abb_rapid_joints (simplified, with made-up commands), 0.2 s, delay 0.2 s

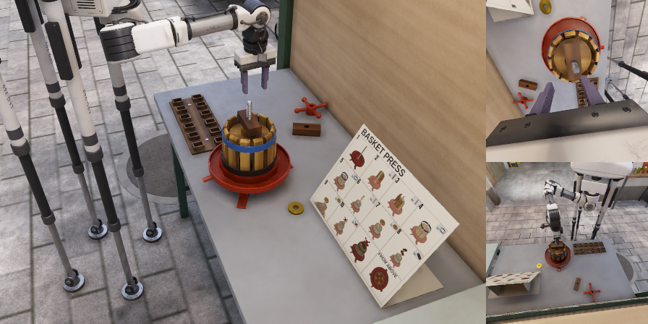R joints 76 110 -83 110 111 -90 94, 667 -134 1080, 0 0 -100, -85 -52 0, 52. Torso joints 684. Base. Camera 782 -1337 1798, -10 76 -64, 99 12 -1
MoveAbsJ [75.8,110.0,-82.6,110.3,111.3,-89.9,94.5], v10, fine, tool0;
g_MoveTo 52.3;
Set_torso [684.3];
Set_base [0.0,0.0,0.0];

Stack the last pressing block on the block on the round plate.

MoveAbsJ [62.7,106.6,-87.4,105.9,106.8,-88.2,86.3], v300, fine, tool0;
g_MoveTo 62.9;
Set_base [0.0,-0.2,0.0];
